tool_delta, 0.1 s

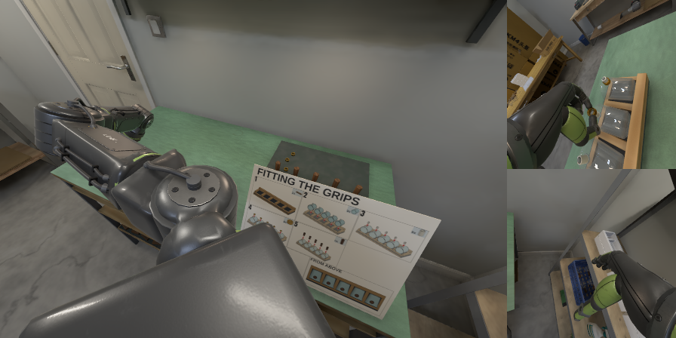R 521 110 -57, 0 100 0, 91 0 41, 96, tips 15 -12 123, 21 106 124, 4 106 125, -13 107 122, -28 104 102. L -492 516 527, -5 100 -6, 95 7 32, 6, tips 18 -32 106, 18 -61 107, 6 -45 62, -11 -43 56, -22 -42 51. Base. Head 66 46. Camera 615, 0 72 69, 100 0 0

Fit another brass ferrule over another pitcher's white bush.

R502501500 L502501501502498500494t500497498i501507497m500500500r500500500l501500500 E499500
